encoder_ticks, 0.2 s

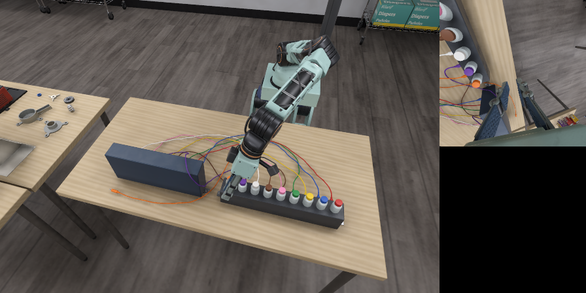R joints -21 58 -56 58 33 65 67, 722 -119 219, 20 -30 -93, 98 7 19, 22. Torso joints 330. Base. Camera 1143 -12 936, -63 -19 -75, -26 97 -3
1809,2711,1409,2708,2425,2788,2812,22,330,0,0,2048

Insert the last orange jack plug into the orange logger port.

1808,2710,1409,2710,2425,2787,2811,22,330,0,-26,2048
